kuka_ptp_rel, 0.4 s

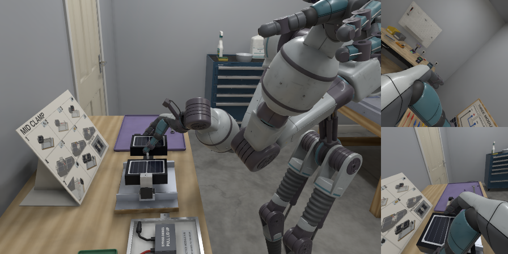R joints 41 -10 -27 101 -59 -115 116, 711 -81 143, 64 -20 -74, -28 -96 1, 94, tips 21 2 153, 30 116 155, 6 117 155. L joints 71 -4 30 130 -28 -89 57, 637 528 578, 97 7 -24, 7 -100 -1, 119, tips 21 14 152, 30 -130 154, 6 -130 154. Torso joints 528. Base. Camera 942 859 612, -36 -85 -39, -93 38 3

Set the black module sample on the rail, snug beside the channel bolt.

R: PTP_REL {A1 0.13, A2 -0.12, A3 -0.31, A4 -0.47, A5 0.03, A6 -0.08, A7 0.45}
R: GRIP(79.8)
R: SET_thumb({thumb_x 1.7, thumb_y -0.9, thumb_z 0.0})
L: PTP_REL {A1 0.05, A2 0.10, A3 0.16, A4 -0.04, A5 0.15, A6 -0.02, A7 -0.03}
